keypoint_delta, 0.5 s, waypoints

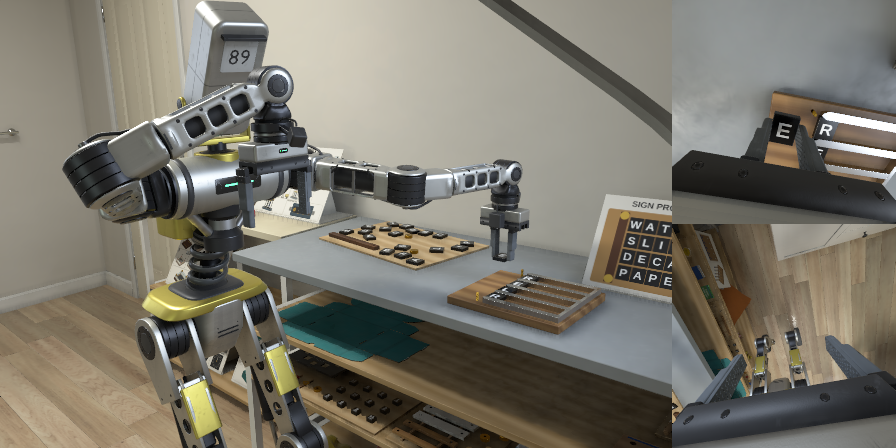R -105 212 944, 0 100 0, -70 0 -71, 110. L 407 441 1398, 0 100 1, 68 1 -73, 33. Base. Camera 519, -1 24 97, 100 4 0

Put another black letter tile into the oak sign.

R500500500 L512521474497500507505500493 B500500500
